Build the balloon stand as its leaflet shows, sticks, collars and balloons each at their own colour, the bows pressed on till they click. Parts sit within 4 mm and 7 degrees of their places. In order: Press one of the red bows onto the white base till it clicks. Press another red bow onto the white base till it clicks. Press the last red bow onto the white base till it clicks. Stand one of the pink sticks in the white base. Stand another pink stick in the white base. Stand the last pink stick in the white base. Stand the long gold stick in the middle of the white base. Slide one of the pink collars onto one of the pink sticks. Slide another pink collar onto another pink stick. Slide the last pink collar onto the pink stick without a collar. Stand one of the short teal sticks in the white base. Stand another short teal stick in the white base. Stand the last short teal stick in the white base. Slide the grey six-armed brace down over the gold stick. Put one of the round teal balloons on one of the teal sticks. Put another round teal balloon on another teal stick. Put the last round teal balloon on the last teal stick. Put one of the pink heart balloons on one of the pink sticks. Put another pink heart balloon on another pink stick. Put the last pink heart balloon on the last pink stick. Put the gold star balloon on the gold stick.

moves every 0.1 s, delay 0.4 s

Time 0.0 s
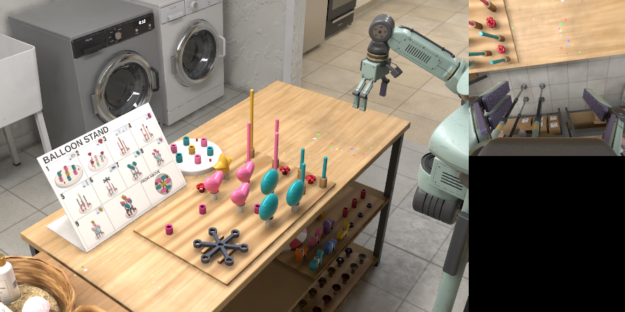C533 R607702642500600500571500570120e679682606

hold
R500497500
R500490500e500491500
R500482500e500482500
R500477500e500477500
R500477500e500478500
R500480500e500479500
R500488500e501485500
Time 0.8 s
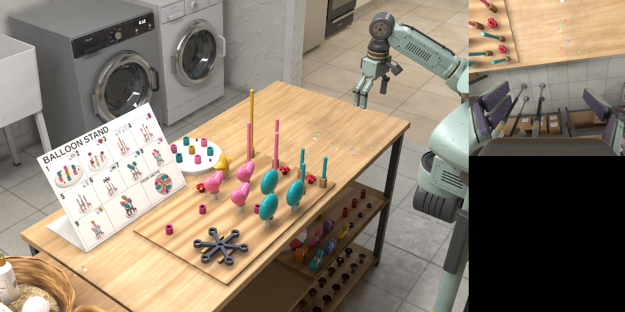C533 R607697642500600500571500570120e678678606

R500496500
hold
hold
hold
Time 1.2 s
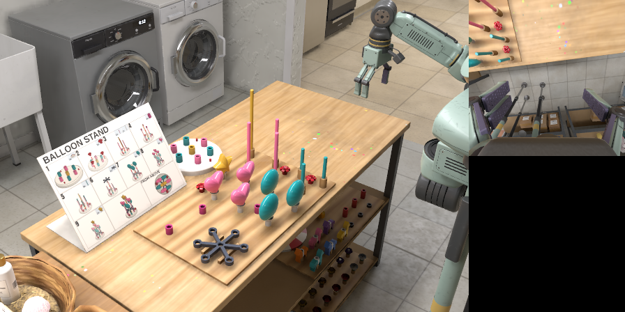C533 R607689642500600500571500570120e679670606

hold
B502502501
B509506503
B519514506
B530522509
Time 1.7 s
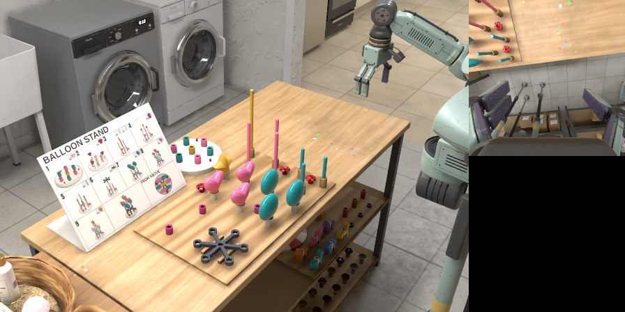C533 R607689642500600500571500570120e679670606

B539528512
B546533514
B550537516
B554540517
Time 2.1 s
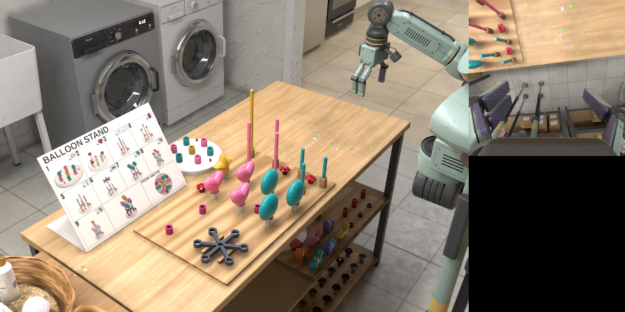C533 R600689642500600500571500571120e669670607

B554540518
B554541518
B551538516
B546535515
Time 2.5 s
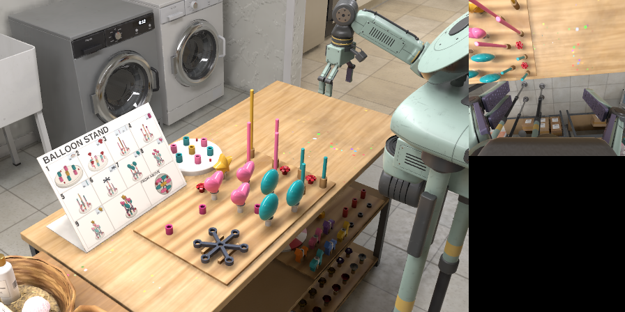C533 R570689643500600500568500574120e639670611

B540529513
B532524510
B522516507
B512509504
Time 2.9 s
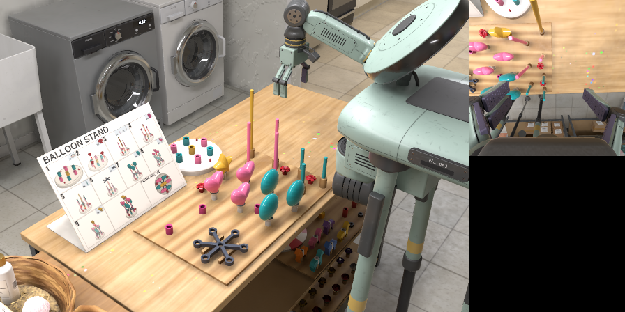C533 R536689642500600500564500577120e607670613

hold
hold
hold
hold
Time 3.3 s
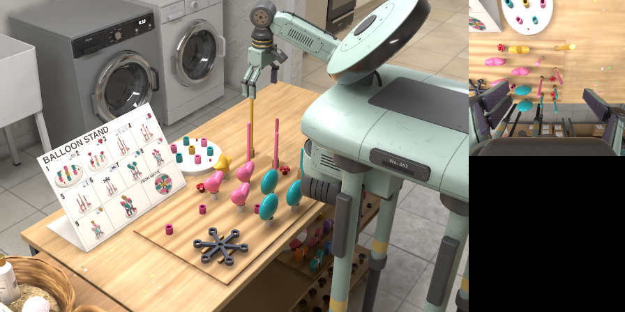C533 R517690640501600500562500579120e592670614

hold
hold
hold
R493507496500500500460e500496498
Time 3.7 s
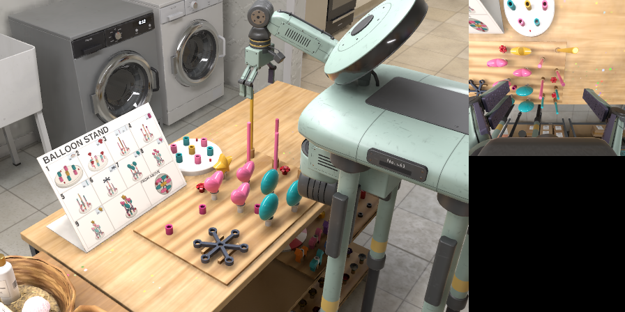C533 R517689640500600500562500579120e593670614

R486514491500499500460e498497499
R479521486500498500460e496498501
R475526483500497500460e493499503
R469532479500496500460e488502507
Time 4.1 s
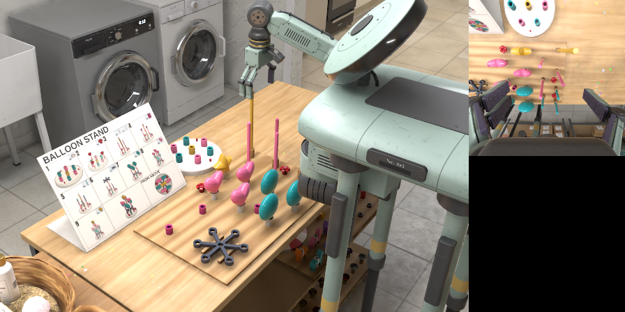C533 R516690640500600500562500579120e592669613

R465536476500494500460e483508511
R462539474500493501460e478511514
R462539474500494501468e474515516
R462539475500494501500e470520518
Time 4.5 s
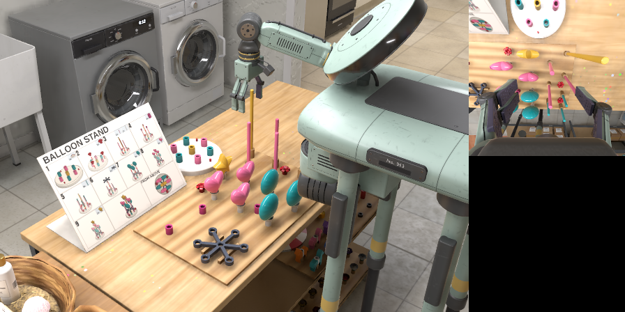C533 R506701633501600500559499581091e589669615

R462540475499494501500e467520517
R463541475499493500500e467517514
R465542476500493501500e467516511
R471541481500495501500e473517509
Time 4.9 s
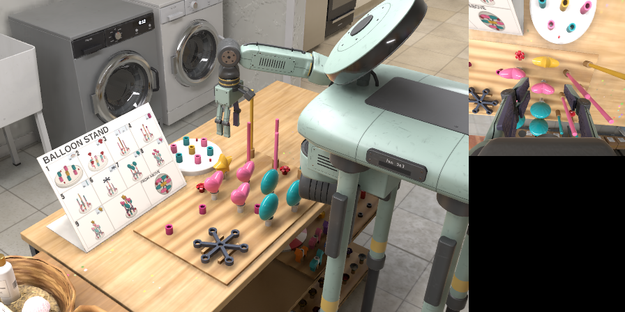C533 R490717622500600501551499586054e578675621

R477538485500497501500e477516507
R484535489500498501500e484517506
R489532493e489514504
R495527497
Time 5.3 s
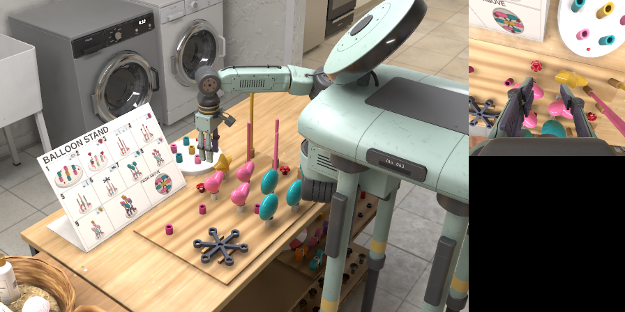C533 R476734612501600500543500590050e565682626

R499520499
R500511500
R500503500
hold
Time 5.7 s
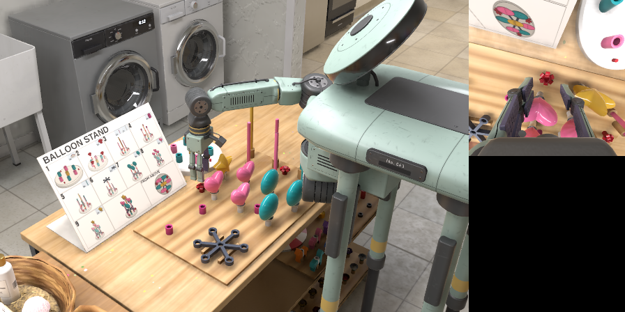C533 R471748609500600500541500591050e559687628

R500500500
R500502500
R500511500
R500520501
R500521501
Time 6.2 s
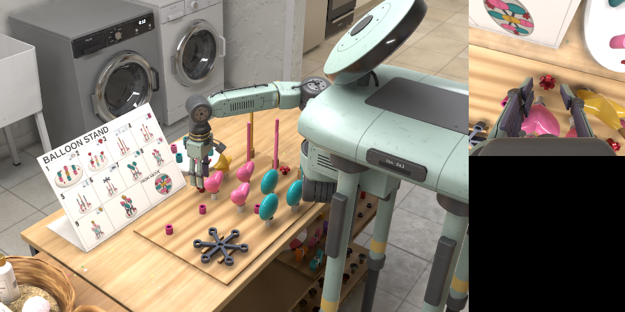C533 R471751609500600500541500591050e559689628

R500515500500499500500
R500508499
R499502500500500500500
hold
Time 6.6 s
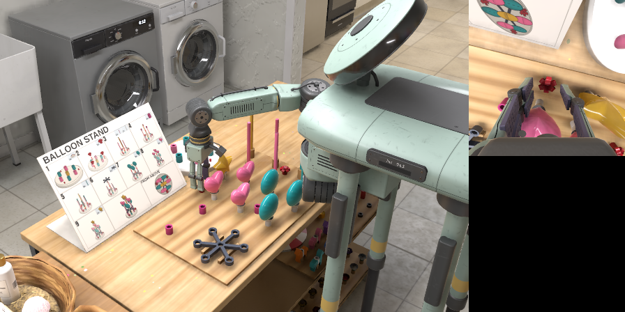C533 R471756609500600500541500591050e559693629

hold
R500500500500500500460
R500500500500500500460
R500500500500500500460
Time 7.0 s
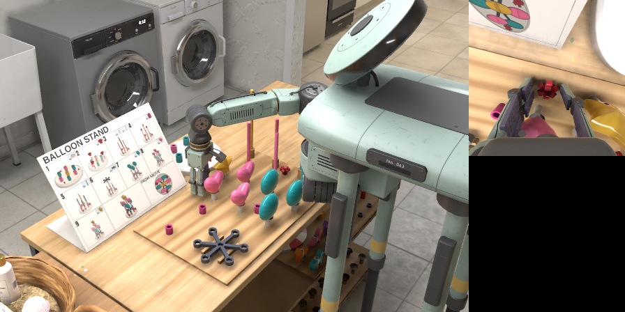C533 R471759609500600500541500591050e559694629

R500500500500500500460
R500500500500500500462
hold
hold
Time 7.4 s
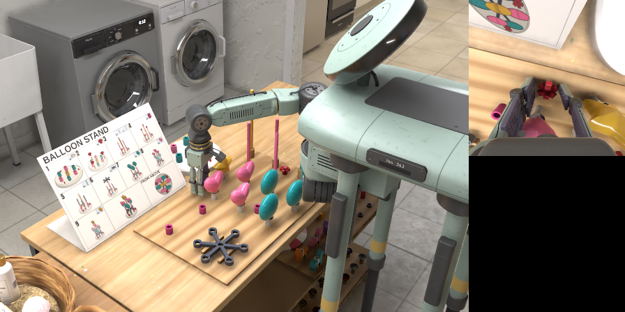C533 R471759609500600500541500591038e559694629

hold
R500498500
R500489500e501492499
R499479502500499500500e500487498
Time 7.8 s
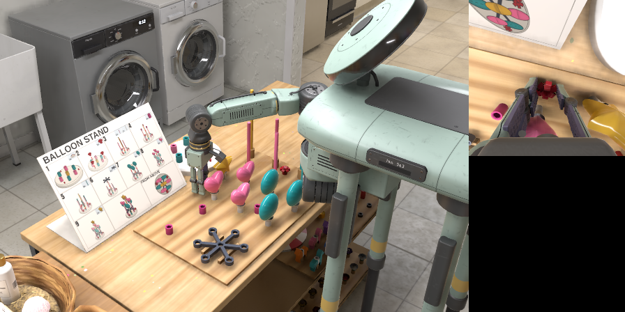C533 R471759609500600500541500591033e559694629

R495470508500495500500e496485497
R490468516500490500500
R485474523500482500500
R482483528500476500500
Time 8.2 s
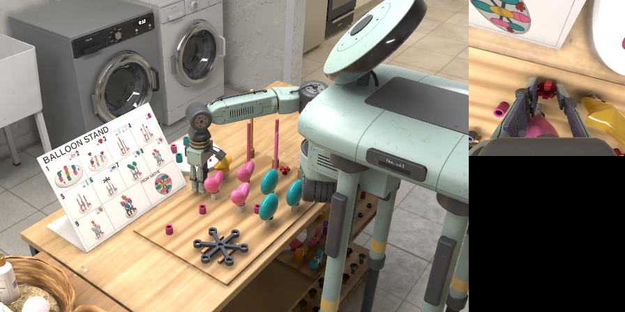C533 R471755610500600500541500591033e559691629

R482491531500473500500
R485495533501473500500e486501500
R493496534501473500500
R501495535501473501500
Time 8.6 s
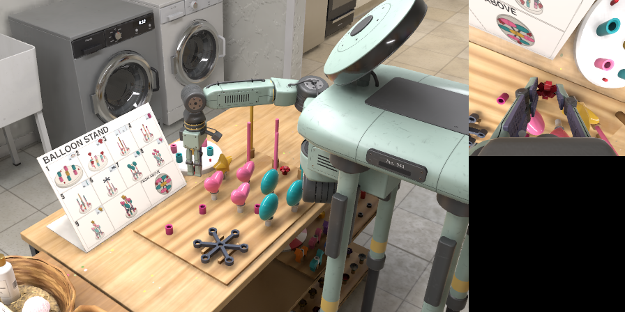C533 R465744618500600499518501598032e555689628

R511496533501472501500
R519497530501472500500
R525499527501472500500e523501500
R527503524500474500500
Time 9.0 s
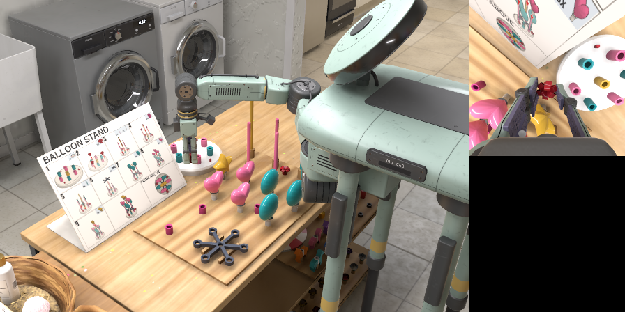C533 R462742632500600499479501598032e551691629

R525511521500479500500
R520519516500486500500
R511523510500493500500
R505521504
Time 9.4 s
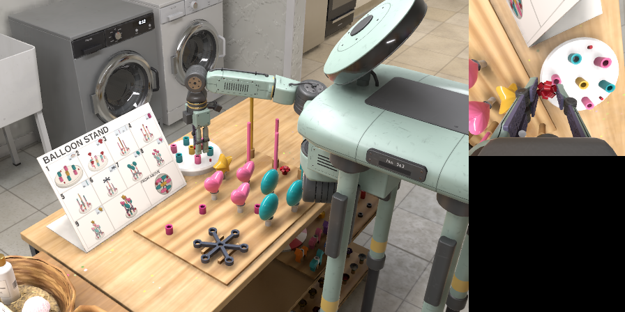C533 R471741644500600500444500583032e559692629

R501512501
R501504500501500500500
hold
hold
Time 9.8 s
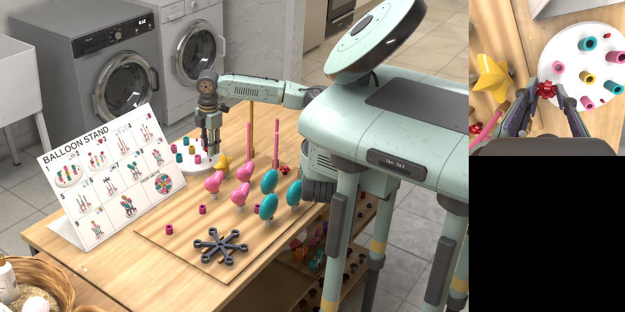C533 R476750648500600499433500574032e564698629

R500502500
R500505501
R501507501
R500507501e500500500
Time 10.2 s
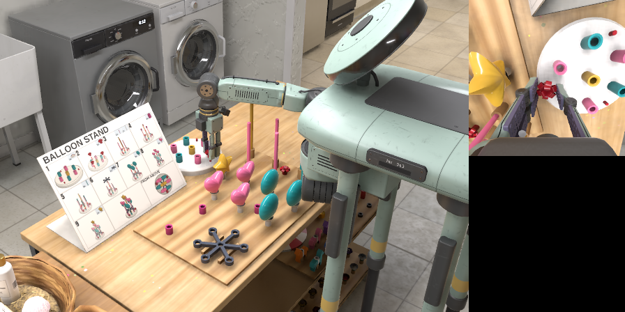C533 R477751648500600500433499574032e565698629

R500507500
R500507500
R500507500
R500507500
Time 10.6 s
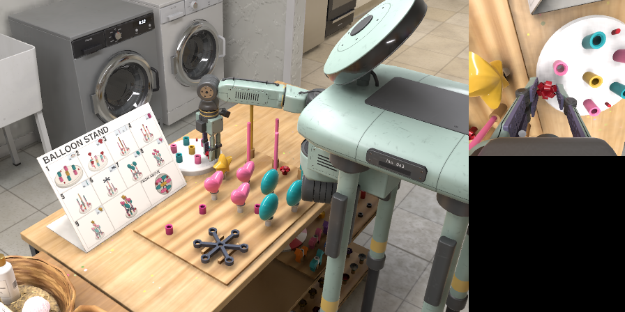C533 R477753649500600500433500574032e565699629

R500508500
R500510500
R500511500
hold
